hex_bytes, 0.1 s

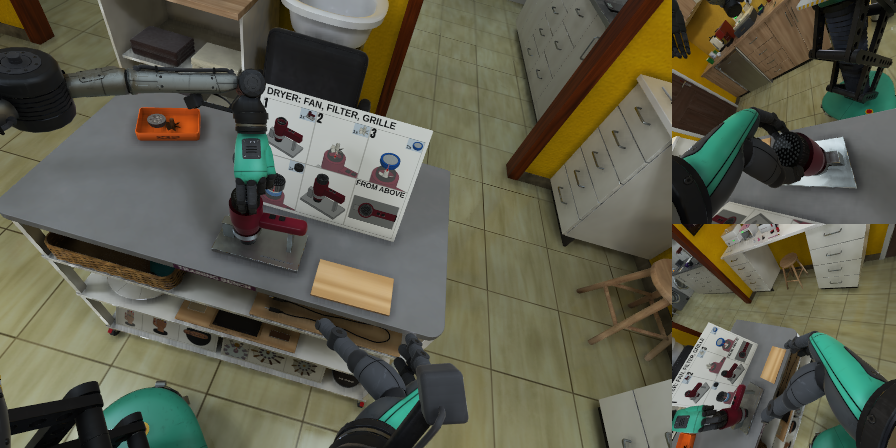R 103 381 139, -23 50 83, 92 39 2, 96, tips 15 -12 123, 21 106 124, 4 106 125, -13 107 122, -28 104 102. L -93 588 502, 0 100 -1, -17 1 98, 53, tips 20 -11 125, 23 -80 126, 4 -78 126, -10 -43 56, -22 -42 51. Base. Camera 760, 13 79 60, 99 -16 0

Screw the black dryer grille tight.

8008008008008008000008008008008008008008008008008008008008008008008067FB7FC8008008006C68068148038017E98027FD7E8806800800800800800800800800800
